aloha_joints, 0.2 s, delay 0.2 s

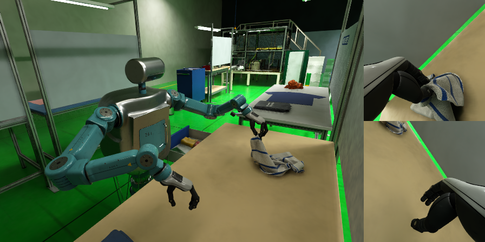R joints 66 61 -52 110 69 -66 13, 535 -264 923, 0 0 -100, 86 50 0, 47, tips 15 16 124, 21 78 125, 4 78 125. L joints 58 49 -28 100 44 -77 27, 621 335 978, 18 -1 -98, -98 1 -18, 0, tips 15 -39 124, 22 -54 126, 4 -54 123. Torso joints 249. Base. Camera 876 -701 1435, -57 75 -34, 80 59 -3
[1.014, 0.849, -0.497, 1.753, 0.763, -1.338, 0.465, 0.00, 0.015, -0.039, 0.124, 0.022, -0.054, 0.126, 0.004, -0.054, 0.123, 1.153, 1.059, -0.913, 1.913, 1.207, -1.150, 0.225, 0.49, 0.015, 0.016, 0.124, 0.021, 0.078, 0.125, 0.004, 0.078, 0.125, 0.249, 0.000, 0.000, 0.000]

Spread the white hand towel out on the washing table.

[1.088, 0.872, -0.444, 1.871, 0.807, -1.390, 0.466, 0.00, 0.020, -0.074, 0.105, 0.018, -0.026, 0.111, 0.004, -0.046, 0.119, 1.153, 1.060, -0.913, 1.913, 1.207, -1.150, 0.225, 0.49, 0.015, 0.016, 0.124, 0.021, 0.078, 0.125, 0.004, 0.078, 0.125, 0.249, 0.000, 0.000, 0.000]
